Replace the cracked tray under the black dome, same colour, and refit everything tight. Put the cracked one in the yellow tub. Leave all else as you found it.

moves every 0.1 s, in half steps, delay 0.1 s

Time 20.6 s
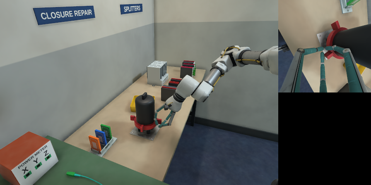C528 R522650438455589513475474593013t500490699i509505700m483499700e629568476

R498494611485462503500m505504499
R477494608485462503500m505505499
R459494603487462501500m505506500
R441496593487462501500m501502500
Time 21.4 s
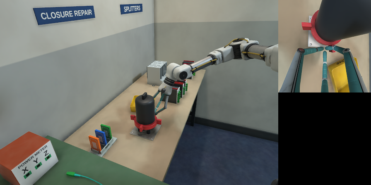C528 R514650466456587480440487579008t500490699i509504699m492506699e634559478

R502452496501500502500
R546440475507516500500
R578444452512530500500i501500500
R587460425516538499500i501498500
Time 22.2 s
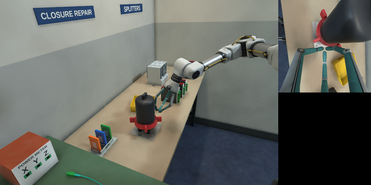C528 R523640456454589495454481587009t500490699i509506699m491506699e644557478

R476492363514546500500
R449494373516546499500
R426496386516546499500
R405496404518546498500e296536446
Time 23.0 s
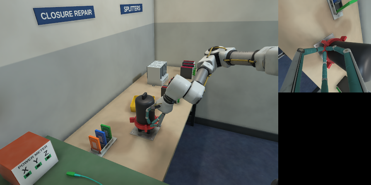C528 R509640426462588529495467594009t500490699i509506699m491506699e597567468

R425494501511526495500e417500446
R456496505508516497500
R477498505504510500500
hold
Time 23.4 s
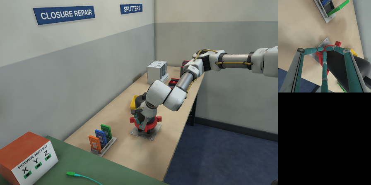C528 R494640426472586542512460591009t500490699i509506699m491506699e580567458

hold
hold
hold
R500518500
R503538501500498500500
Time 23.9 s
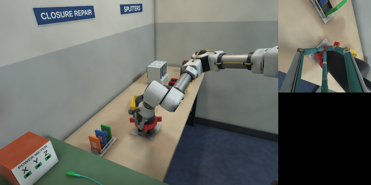C528 R492640427473586543514459590009t500490699i509506699m491506699e579567457

R518544498498494501500
R538536492495486503500
R563520490492478505500e570506545
R584512493489470505500m498499501e597498561
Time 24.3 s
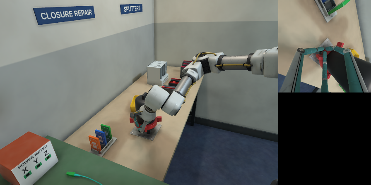C528 R494645427471586542512460591008t500490699i509506699m493506699e582571458

R597508506487466506500m493497502e621492569
R603508519486464504500m492497503
R602506536485462503500m490497503
R598506551485462503500m488496504
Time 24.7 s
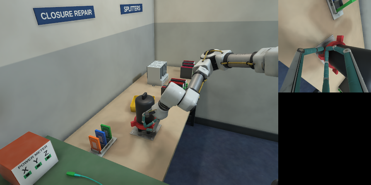C528 R506646427462587531498465594008t500490699i509505699m499510697e597570467

R587504568485462503500m487496503
R574504581485462503500m487495503e674460540
R555500593485462503500m492497501e658454526
R536496600485462503500e634454516
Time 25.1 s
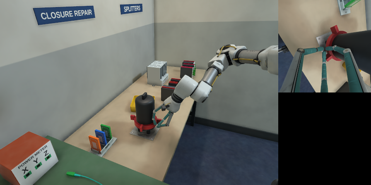C528 R518647433457588518481472594009t500490699i509505699m489504700e623566476

R515496604485462503500e601456509
R496496608486462504500m499502500
R476496603486462504500m500502500
R460496600487462501500m501503500
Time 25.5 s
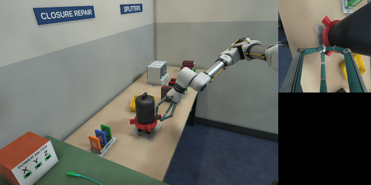C528 R523648449454589500460480590012t500490699i509505699m485501700e640559478

R442496590487462501500m505503499
R429496577486464500500i500503501m506503499
R425494558488466500500i500504501
R436490537490472499500i500504501
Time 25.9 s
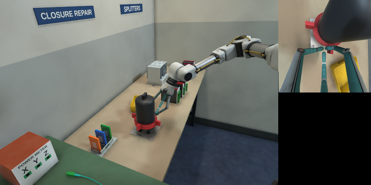C528 R516648464455588484443486581009t500490699i509503699m488505700e636556478

R467472515496486500500i500504501
R504452495500500500500
R547442474507516500500i501503501
R577444453513530501500e593476504
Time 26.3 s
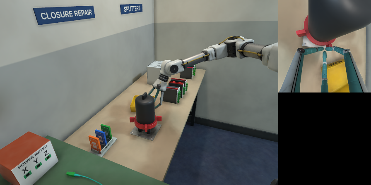C528 R509645468457587476435489575008t500490699i508506700m490506700e629556478

R587462425516538502500i500499500
R578476399516542502500i500498499
R558488376514544500500
R532492365514546500500
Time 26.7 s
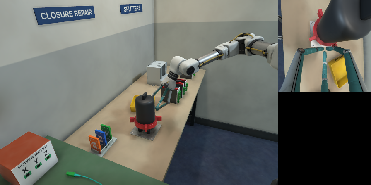C528 R520638460454588490449483584009t500490699i509506700m490506700e642553478

R503494362516546499500
R476494363517546501500e375528495
R449494373516546499500
R426494386516546499500
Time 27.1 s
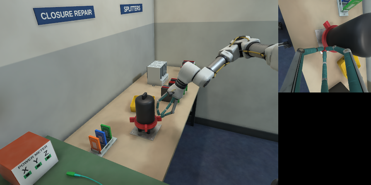C528 R523638441455589508470476592009t500490699i509506699m490506700e634557478

R406496406515546497500
R392496425517546496500
R383496452517546496500e315508417
R383496474516542495500
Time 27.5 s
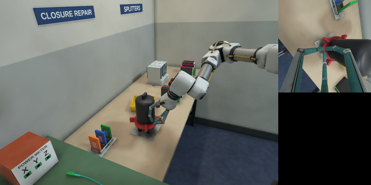C528 R511638427461588526492468595009t500490699i509506699m490506700e603562471

R401496490514536496500
R426496500511526495500
R456498505508518497500
R477496505
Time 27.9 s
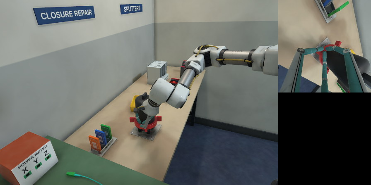C528 R495638425470587540510461592009t500490699i509506699m490506700e581562459

hold
R497498499
hold
hold
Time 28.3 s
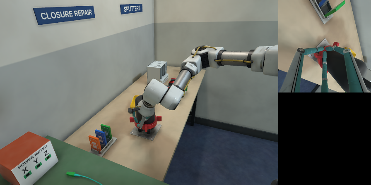C528 R492638426473586543514459590009t500490699i509506699m490506700e578562457

hold
R504520500
R510542501500498500500
R523552499498492501500e523522514
R540544496495486503500
